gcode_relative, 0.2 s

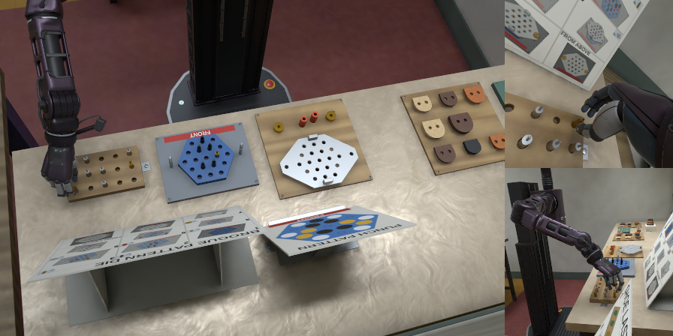R 459 -544 854, 8 -3 -100, 91 -40 9, 18, tips 13 24 104, 20 55 105, 5 55 105, -8 34 56, -18 33 50. Base. Camera 964 -362 1908, -38 20 -90, 29 95 9

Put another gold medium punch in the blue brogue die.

G91 G1 X0.1 Y-0.3 Z-11.4 A0.0 B0.0 C0.0 S17.8
